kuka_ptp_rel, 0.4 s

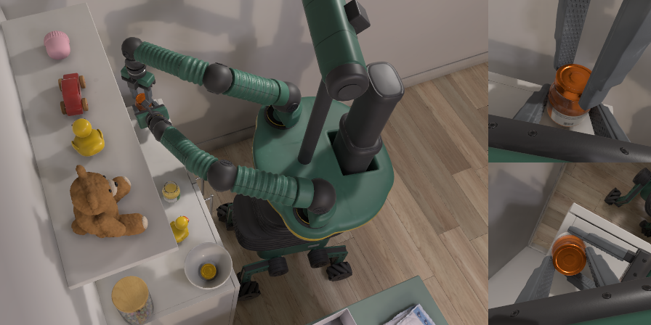R joints -12 51 -59 72 43 79 86, 555 -368 872, 0 1 -100, -77 64 1, 50. L joints -12 73 56 66 -14 12 -50, 554 -370 823, 21 -84 -50, -97 -24 0, 59. Torso joints 484. Base. Camera 531 794 2361, -17 -48 -86, -97 22 6

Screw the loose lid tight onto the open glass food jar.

R: PTP_REL {A1 -1.01, A2 0.74, A3 -1.81, A4 0.41, A5 1.31, A6 0.22, A7 11.43}
R: GRIP(40.0)
L: PTP_REL {A1 0.21, A2 -0.03, A3 0.09, A4 0.27, A5 -0.03, A6 -0.10, A7 -0.04}
L: GRIP(48.7)
